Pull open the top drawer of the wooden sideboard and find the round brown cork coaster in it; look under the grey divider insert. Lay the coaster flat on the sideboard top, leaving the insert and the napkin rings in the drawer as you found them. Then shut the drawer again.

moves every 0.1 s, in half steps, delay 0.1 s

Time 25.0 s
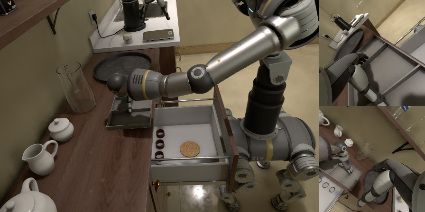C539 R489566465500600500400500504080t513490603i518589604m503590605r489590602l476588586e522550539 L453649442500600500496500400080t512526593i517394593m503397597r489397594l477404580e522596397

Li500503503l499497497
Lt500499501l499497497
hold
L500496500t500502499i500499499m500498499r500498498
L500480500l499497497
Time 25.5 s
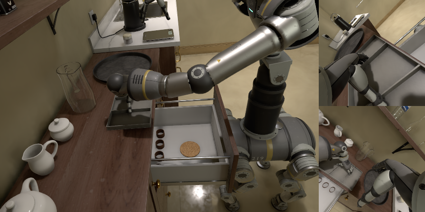C539 R489565465500600500400500504080t513490603i518589604m503590605r489590602l476588586e522550539 L453649442500600500496500400080t513524595i517397596m503397597r489397594l477403578e522596397

L504460500t500499501i500505503m500502502r500503502l500502502
L526450498498500500500t500494504i500509506m500507504r500507505l500505504
L552454495494500500500t500490506i500512507m500510506r500511507
L580474491492500501500t500489506i500506503m500511506r500511506l500504503
L598492490492500501500t500492505i500506503m500505503r500505503l500505503
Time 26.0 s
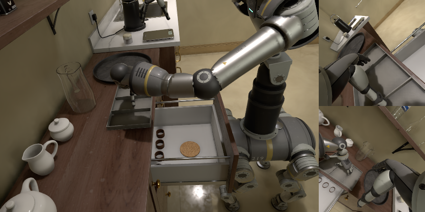C539 R489565465500600500400500504080t513490603i518589604m503590605r489590602l476588586e522550539 L460639441499600497496497400080t513519599i517406601m503403601r489404598l477407582e525594387

L606500491492500499500t500495503m500504503r500504502l500504503
L604498491492500499500t500494501i500507503m500504501
L604500491492500499500t500501500i500500501m500501501r500501500l500500501
L604502491492502499500t500499500i500499500m500501500r500500501
L602512491490502499500t500502500
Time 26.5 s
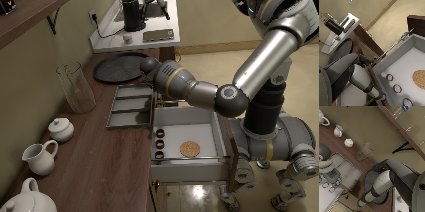C539 R489566465500600500400500504080t513490603i518589604m503590605r489590602l476588586e522550539 L488639438499599489496489401080t513511603i517411604m503410605r489409601l476410585e538597367

L596526494490500501500
L584552495488500501500i500501500
L566574496488500499500
L542590499488500499500
L526598500488500499500
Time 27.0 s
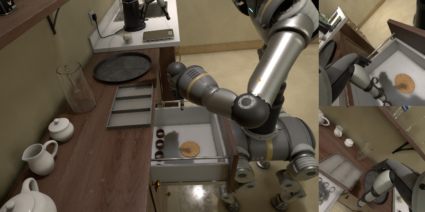C539 R489566465500600500400500504080t513490603i518589604m503590605r489590602l476588586e522550539 L510651436499598478496478402080t513512603i517410604m503410605r489408602l477412585e549599358

L518602501488500501500
L514602501488500501500
L512596501490500501500
L512586501492500501500
L510566499494500500500
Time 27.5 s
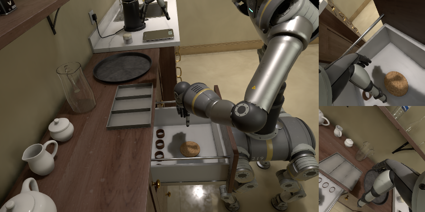C539 R489566465500600500400500504080t513490603i518589604m503590605r489590602l476588586e522550539 L514678436499595468496468405080t513512603i517410604m503410605r489408602l477412585e552610364

L506544500496500500500
L502522500
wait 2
L500500500
hold
Li501500500r500502500
Lt500499500m501500500r500519501l500506503
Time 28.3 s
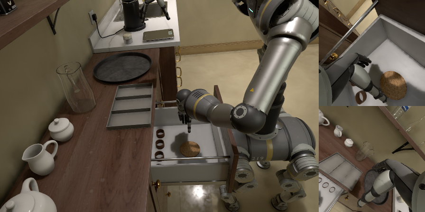C539 R489566465500600500400500504080t513490603i518589604m503590605r489590602l476588586e522550539 L515686436499594466496466406080t513512603i517410604m503410605r489408602l477412585e553614367

Li502500501r501547487l502529505
Lm502501501r502554466l505552488
Lr502537456l505548464
Lr501514468l502526462
Ll501505474
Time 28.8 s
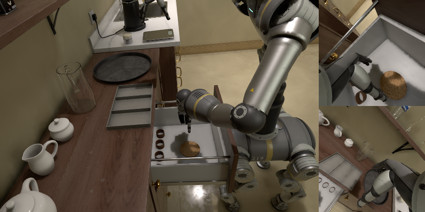C539 R489566465500600500400500504080t513490603i518589604m503590605r489590602l476588586e522550539 L515686436499594466496466406080t513511603i519410604m505410605r491466566l481468567e553614367

Lr501501494
Lr500500496l501500496
Lr500500498
Lr500500499
Lr500499499
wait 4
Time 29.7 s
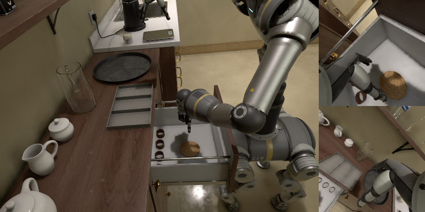C539 R489566465500600500400500504080t513490603i518589604m503590605r489590602l476588586e522550539 L515686436499594466496466406080t513511603i519410604m505411606r492466555l482467550e553614367

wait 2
L500512500t500492502i500506502m500502500e496500502
L500526500t500488502i500509502m500506500e496504506
L500532500t500486502i500512501m500509500
L502532500498502502500t500487501i500511500m500511500
L502530500t500489500i501509499m500511500
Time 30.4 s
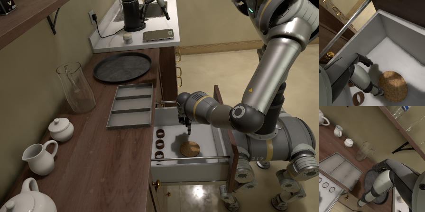C539 R489566465500600500400500504080t513490603i518589604m503590605r489590602l476588586e522550539 L515691436499594466496466406067t513499605i519421606m505417606r492466555l482467550e553615368

L502530500500500500500t500490500i501509500m500511500
L500532500t500490500i500510500m500511500
L500532500t500490500i500511500m500511500
L502532500t500497500i500505500m500511500
L502532500t500497500i500505500m500506500
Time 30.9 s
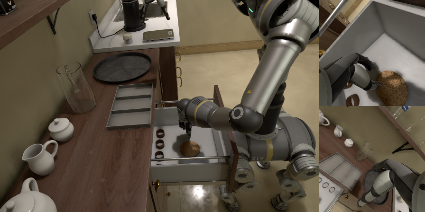C539 R489565465500600500400500504080t513490603i518589604m503590605r489590602l476588586e522550539 L515699435498594465496465406036t513484605i520436606m505434606r492466555l482467550e554618371

L502530500i500501500m500501500
L500526500t500490498i499506499m500503499r500500499l500500499
L500522500t500499500i500502500m500502500r500501500l500499500
L500518500t500495499i500503500m500504499r500501500l500499500
L500518500t500503500i500499500m500501500r500500501l500500501
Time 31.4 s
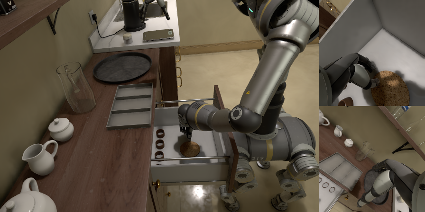C539 R489566465500600500400500504080t513490603i518589604m503590605r489590602l476588586e522550539 L516707435498594465496465406025t513479604i520441605m505440605r492467555l482467550e554621374

L500516500
L500516500500502500500i500499500m500499500
L500514498
L499508482
L500504462
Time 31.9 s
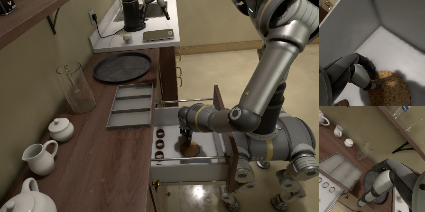C539 R489565465500600500400500504080t513490603i518589604m503590605r489590602l476588586e522550539 L516710435498594466495466406027t513481604i520441605m505441605r492466556l482467550e555623376

L499504448
L498504442e508482469
R500500500 L498502440e508480469
L498502438e510482469
L498504440i501498500e512484473
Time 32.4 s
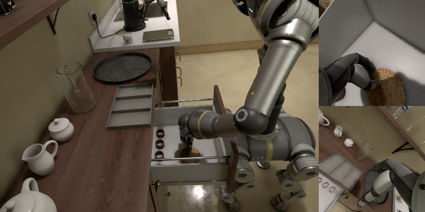C539 R489566465500600500400500504080t513490603i518589604m503590605r489590602l476588586e522550539 L515710422498594466495466406027t513481604i520441605m505440605r492466556l482467550e557619370

L498504442e510484475
L498502440i501498501
L498502442i500498501
L499504452
L500504462
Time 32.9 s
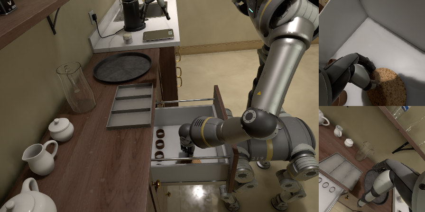C539 R489566465500600500400500504080t513490603i518589604m503590605r489590602l476588586e522550539 L514710408498594466495466406028t513481604i520440605m505440605r492466556l482467550e559615363

L500504470
L500504474
L500504476
L501504478
L501502486492500501500
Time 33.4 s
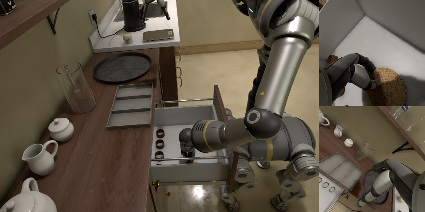C539 R489565465500600500400500504080t513490603i518589604m503590605r489590602l476588586e522550539 L514710402498594466495466406028t513481604i520440605m505440605r492466556l482467550e561613360

L502498496484500501500
L502492498476500500500m500501500
L500484500470500500500
L498476500468500502500i500502500m500503500
L500472500470500502500i500502500m500505499
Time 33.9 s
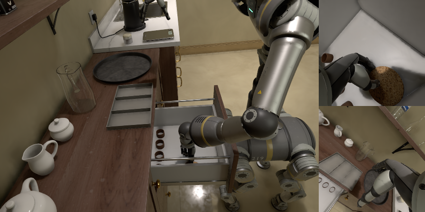C539 R489565465500600500400500504080t513490603i518589604m503590605r489590602l476588586e521550539 L514707401497586450495450414031t513481604i520438606m505436606r492466556l482467550e559613361

L498470496472498502500m500507499
L499472492474498502500
L499472488476500500500i500502499m500508498
L501474484478500499500m500509498
L501478482480500499500i499502499m500509498
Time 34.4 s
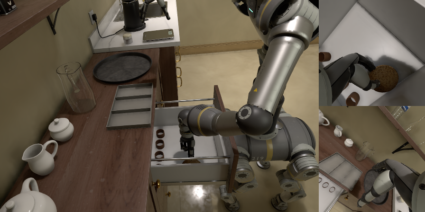C539 R489565466500600500400500504080t513490603i518589604m503590605r489590602l476588586e522550539 L514699401496573432496432427030t513481604i520440605m505437605r492466556l482467550e556612363

L501484480484500501500m500508499
L499492484490498501500
Li500499501
Li500499501m500499501
Lm500495501
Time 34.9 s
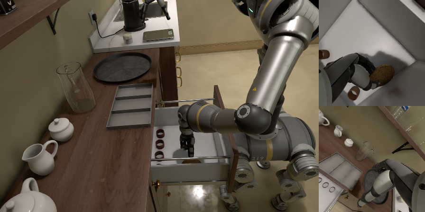C539 R489565466500600500400500504080t513490603i518589604m503590605r489590602l476588586e522550539 L514695400496568426497426433025t513481604i519441605m505446604r492466556l482467550e555611363

Li500500501
L501506490498502496500
L499506490497506490500m500498500
L497504492497512482500i501502500
L496504494496518476500e473496520
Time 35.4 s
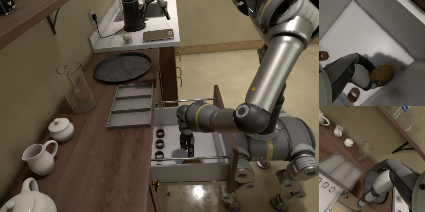C539 R489565466500600500400500504080t513490603i518589604m503590605r489590602l476588586e522550539 L514695400497568426492426433029t513481604i520438606m505441605r492466556l482467550e554611364

L494506494496520472500i500503500
L494506496496522468500i500503499
L496506496498522466500i499504499
L494506496498522468500
L494506496498522468500m500499501
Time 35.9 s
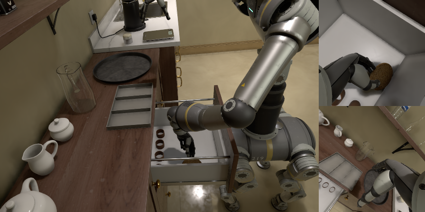C539 R489566466500600500400500504080t513490603i518589604m503590605r489590602l476588586e522550539 L512696400501567425461432439028t513481604i520440605m505441604r492466556l482467550e547611371

L496508498498522468500
L496506498492520472500
L498504498481512481500
L498500496469506490500i500502500m500498501
L500498494464502496500
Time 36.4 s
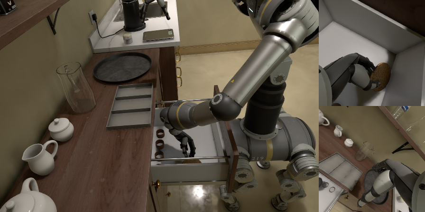C539 R489565466500600500400500504080t513490603i518589604m503590605r489590602l476588586e522550539 L511696401504559419438438452027t513481604i520441605m505442604r492466556l482467550e540614382

L500498494462500500500m500497502
L502500494460500503500m500496502
L502500494464498504500
L501500492475490512500i500499501m500494503
L504500494485482519500i500498500
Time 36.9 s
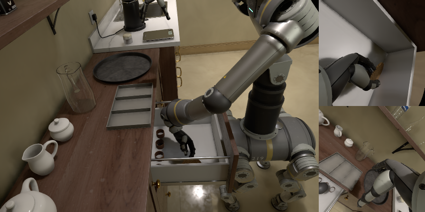C539 R489566466500600500400500504080t513490603i518589604m503590605r489590602l476588586e522550539 L511694400504530405439425474027t513481604i520443605m505440606r492466556l482467550e537617394

L504498500494478524500m500501499
L504498502500476526500
L504500500502474528500
L504500498502474528500
L504498498502474528500
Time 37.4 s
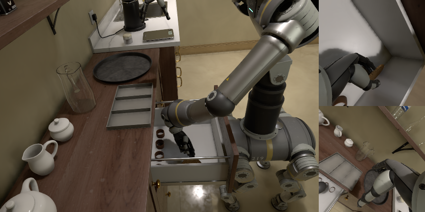C539 R489565465500600500400500504080t513490603i518589604m503590605r489590602l476588586e522550539 L513694400518529406465413466028t513481604i520441605m505440605r492466556l482467550e538616390

L504498500500474528500
L504500502500474528500
L504500500502476528500
L504500498502478526500
L504500500501480522500
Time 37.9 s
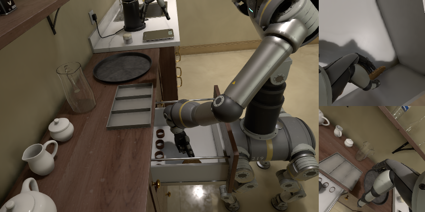C539 R489565465500600500400500504080t513490603i518589604m503590605r489590602l476588586e522550539 L514694400531537412497408461028t513481604i520441605m505440605r492466556l482467550e542615382

L502500502501486516500
L500500500501492510500
L500500498500496504500
hold
hold
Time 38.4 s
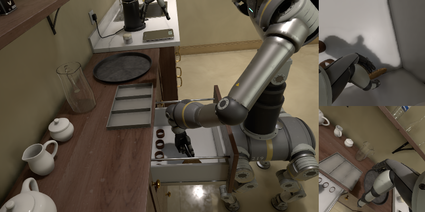C539 R489565465500600500400500504080t513490603i518589604m503590605r489590602l476588586e522550539 L515694400535541416511409461028t513481604i520441605m505440605r492466556l482467550e544615378

L502502500500506500500
L502504500500514502500
L502506498500520502500
L500508496502526504500
L502508494502530504500
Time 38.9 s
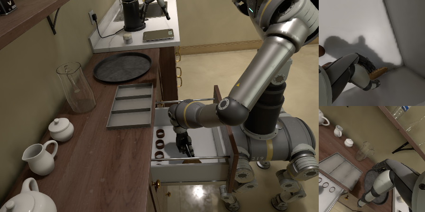C539 R489565465500600500400500504080t513490603i518589604m503590605r489590602l476588586e522550539 L515695399525541412508409459028t513481604i520441605m505440605r492466556l482467550e545615377

L502508494502532504500
L502508494502532504500
L502508494504530504500t500499500i500501500m500502500
L501512492510522503500t500496500i500504500m500505500
L500514494516512501500t500492500i500508500m500509500
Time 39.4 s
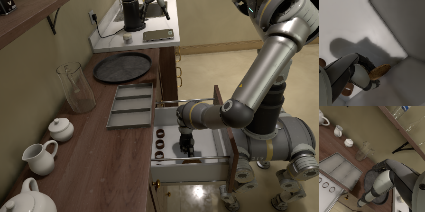C539 R489565465500600500400500504080t513490603i518589604m503590605r489590602l476588586e522550539 L514697398499545411499411455027t513481604i520441605m505441605r492466556l482467550e547614373

L500514494516504499500t500491500i500504500m500505500
L500510496514500499500t500497500i500504500m500505500
L500506496t500497500i500504500m500503500
Lt500499500i500501500m500502500r500500499
Lt500494498i499503499m500503498r500500498l500500499
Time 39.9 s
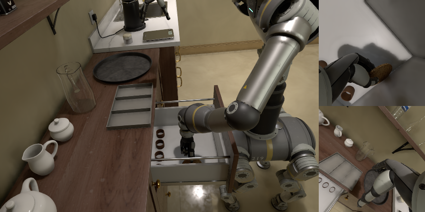C539 R489565465500600500400500504080t513490603i518589604m503590605r489590602l476588586e522550539 L514700396496554416497416446012t513473604i520449605m505449605r492466556l482467550e549613369

Lt500499500i500502500m500503500r500500499
Lt500497500i500504500m500505500
Lt500499501m500503501r500500501
Lt500497501i500504500m500505500l500500501
Lt500502500i500504500m500503500
